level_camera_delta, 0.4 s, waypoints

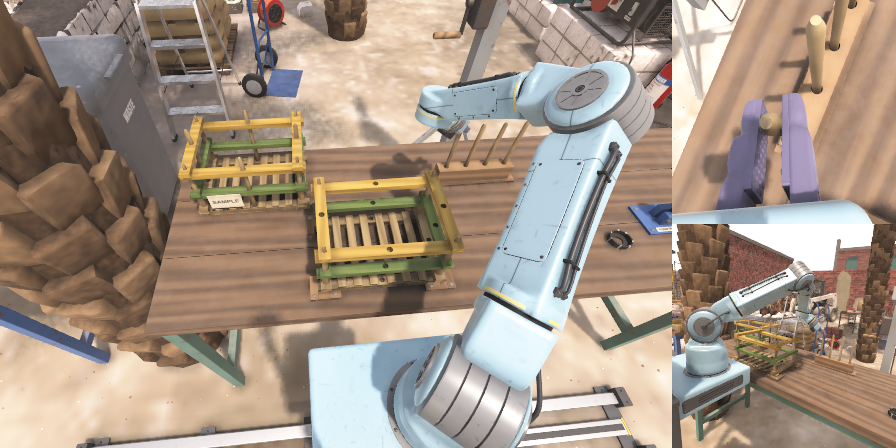R 343 555 712, 62 64 45, 58 0 -81, 10. Base. Head -6 54. Camera 755, 0 81 58, 100 0 0

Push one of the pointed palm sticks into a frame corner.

R482417487500497500490
